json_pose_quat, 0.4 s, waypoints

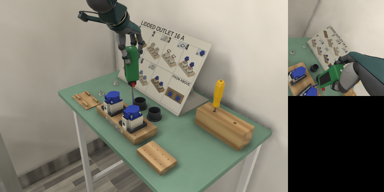R 316 -466 277, -1 -4 -100, 49 -87 3, 37, tips 3 22 123, 26 72 125, 7 76 125. Base. Camera -371 -174 608, 75 -38 -54, -44 -90 1
{"arm": {"position": [0.316, -0.466, 0.277], "rotation": [0.018, 0.967, 0.252, -0.010], "gripper": 0.037, "thumb": [0.003, 0.022, 0.123], "index": [0.026, 0.072, 0.125], "middle": [0.007, 0.076, 0.125]}, "base": [0.000, 0.000, 0.000]}

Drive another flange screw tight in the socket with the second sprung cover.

{"arm": {"position": [0.311, -0.467, 0.289], "rotation": [0.017, 0.971, 0.238, -0.001], "gripper": 0.022, "thumb": [0.013, 0.059, 0.110], "index": [0.021, 0.049, 0.118], "middle": [0.008, 0.059, 0.120]}}
